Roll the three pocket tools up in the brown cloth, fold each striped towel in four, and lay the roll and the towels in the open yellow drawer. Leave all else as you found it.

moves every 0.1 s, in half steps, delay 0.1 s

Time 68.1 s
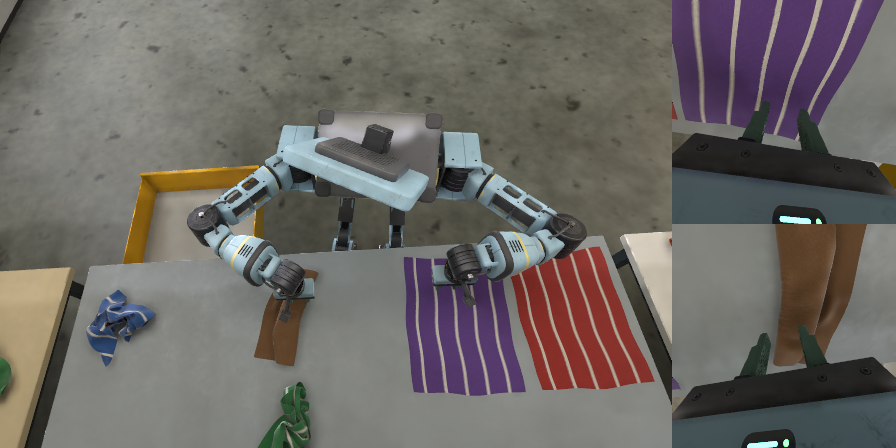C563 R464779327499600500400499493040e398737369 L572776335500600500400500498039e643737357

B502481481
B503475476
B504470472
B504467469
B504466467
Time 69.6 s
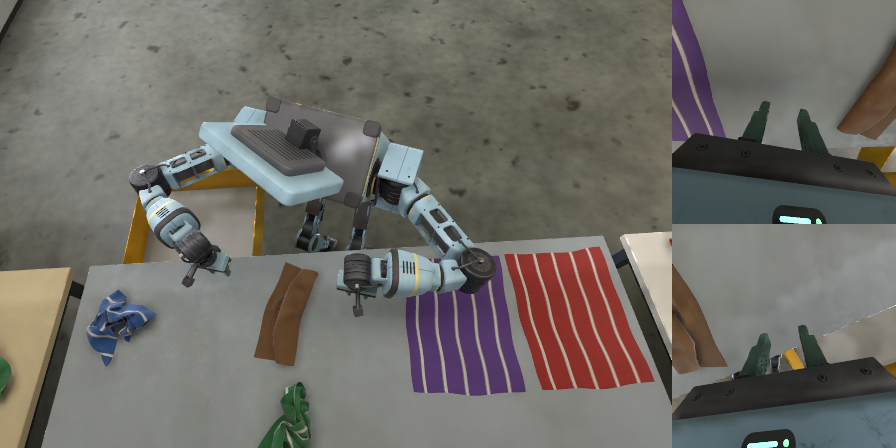C563 R399779348500600500402500518040e347737405 L506775329500600500403500523039e582737333

hold
hold
hold
hold
hold
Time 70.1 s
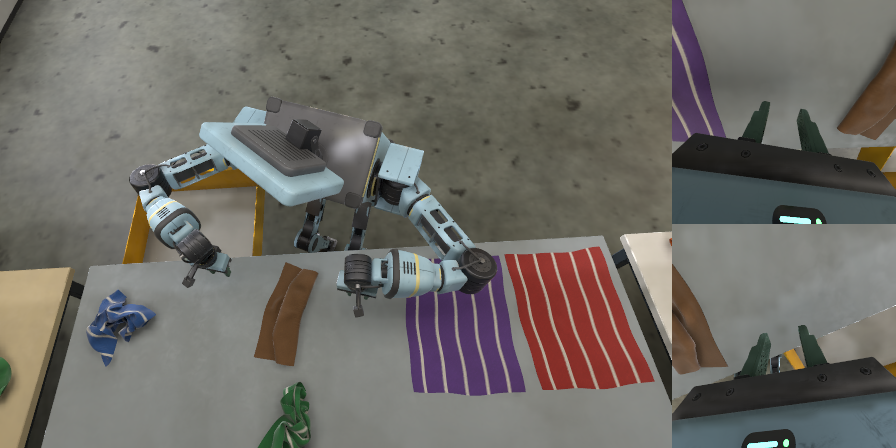C563 R400779348499600500402499518040e347737405 L507776329500600500403500523039e582737333

R516502499500502500497 L485502488
R534502498500502500496 L467502474500500500497
R550504497500502500500 L453504459500502500500
R563504498500504500500 L442506449
R573506496 L432506441
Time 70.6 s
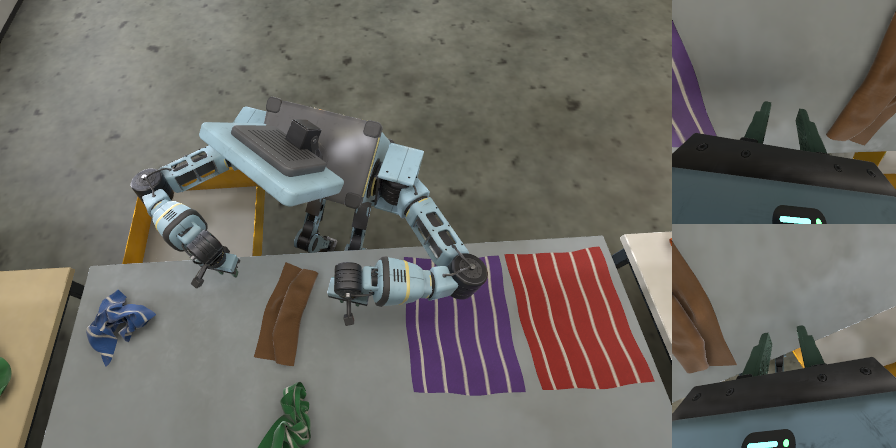C563 R409780348499600500402499520036e351737399 L497776321500600500403500523036e572738328

R579506495500504500497 L425506436500502500497
R582506496e540492451 L419508435e416492475
R581506497501504497500 L415508440
R573506496 L412506447
R566508496500502500497 L413508455497502499497
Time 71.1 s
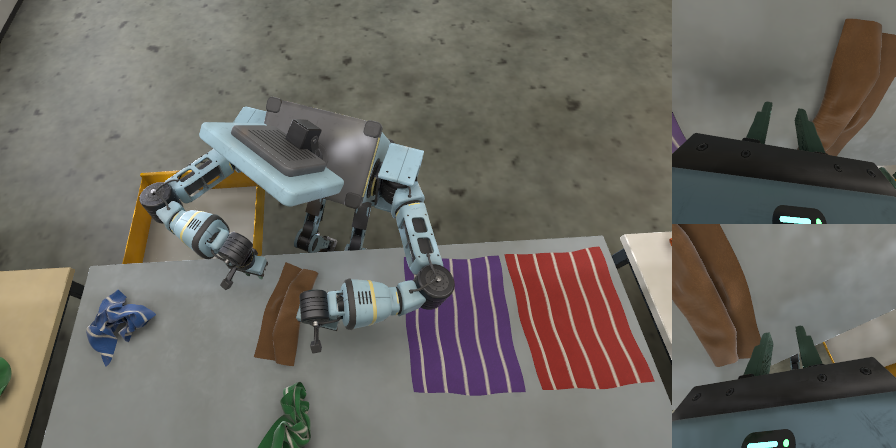C563 R431782347500600500403500523033e363736385 L475778305500600501403500524033e549737322

R554508497500504500500 L414510469
R543508497 L417510484
R532510499 L409512494
R527510497 L401514501
R522510498 L398518503498500501500e400498521
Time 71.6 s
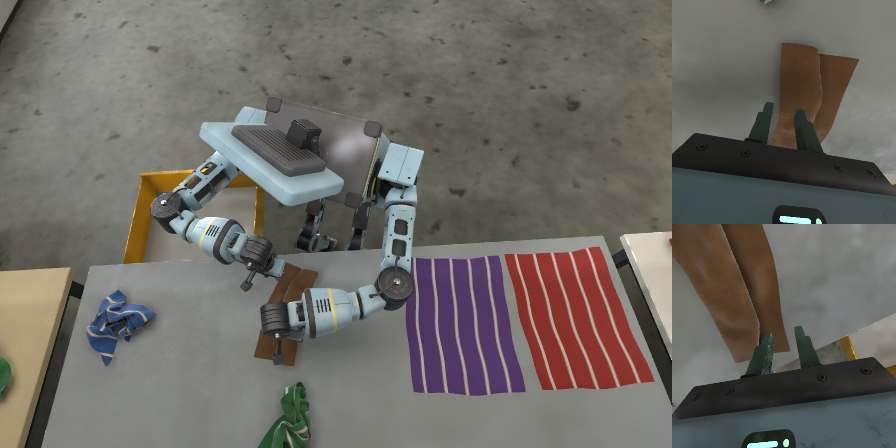C563 R442784347500600500403500525030e371737379 L451781301501600501403501525030e523738322

R518512498 L403520504
R513512499 L425520505
R509512499 L451522505
R504514500 L477520500
R503516501 L493520500498500501497
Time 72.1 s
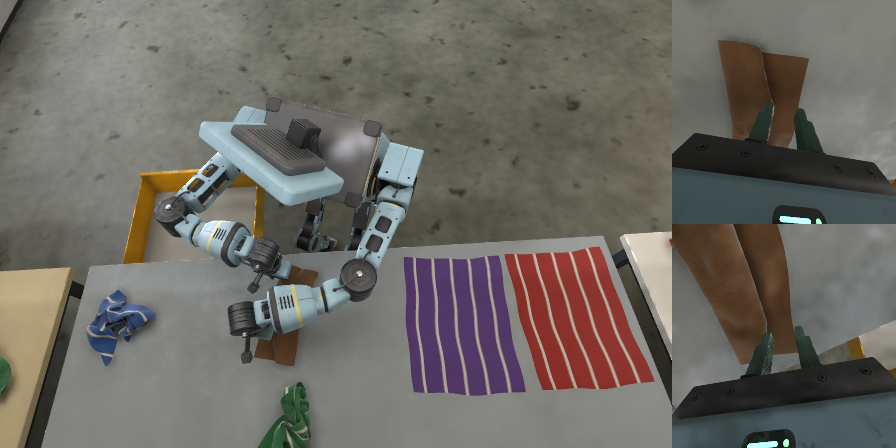C563 R445788346500600500403500525030e373739377 L434787302500600500403500525030e505739328

R500516500 L500520500
R500516500500500500497 L502520499
R500514500 L502518499
R500510500 L500514500
R500506500 L500506500
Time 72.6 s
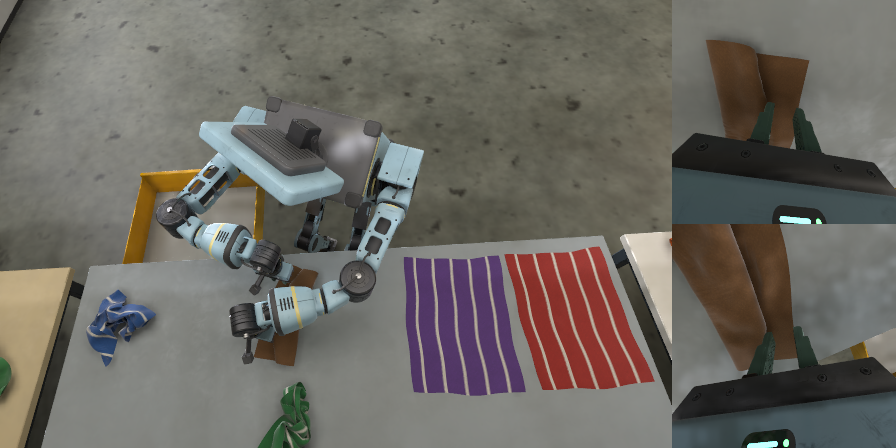C563 R445791346500600500403500525027e373741377 L434791301500600500403500525027e506742328

hold
hold
hold
R500510500 L496510500
R501522502e502504499 L492520498
R501530502 L490528499
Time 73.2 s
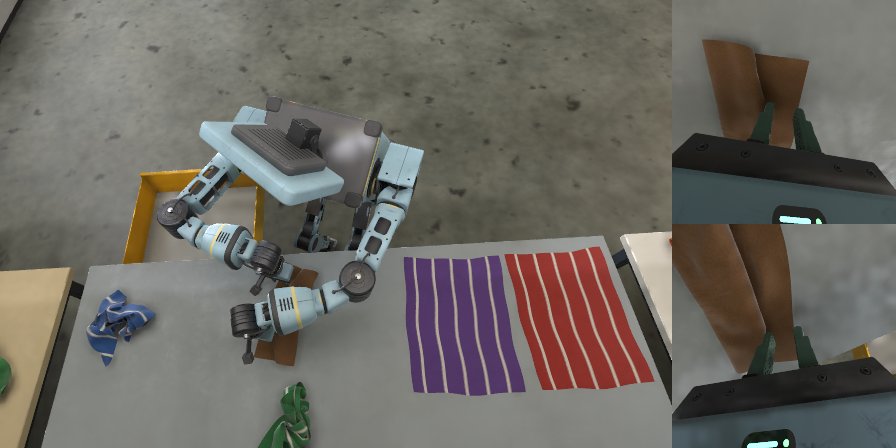C563 R445794346500600500403500525027e373742377 L433794301500600500403500525027e505743328

R503528501 L492528498
R501524502 L494522499
R500516500 L497516499
R500510500 L500512500
R500508500 L500508500
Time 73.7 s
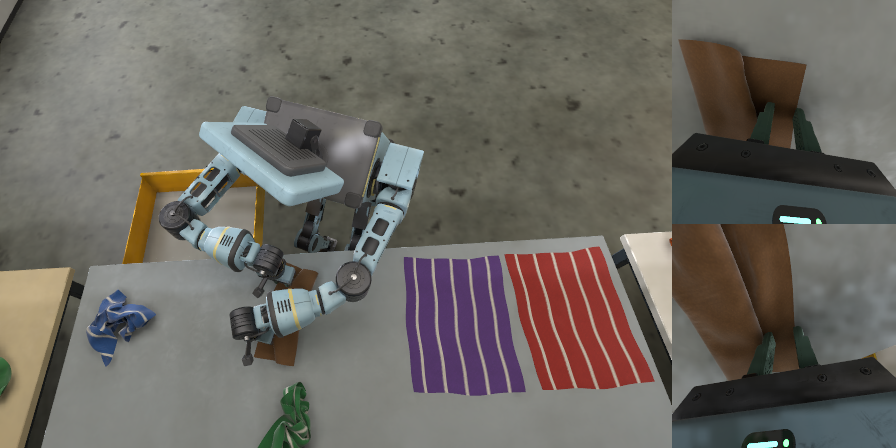C563 R446799347500600500403500525027e373745377 L431799301500600500403500525027e503746329

R500506500
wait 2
R502506499500500500495 L503504501500500500495
R504506500500500500490 L504504500500500500490
R504506500 L506504499
R504506500500500500490 L506504499502500499495
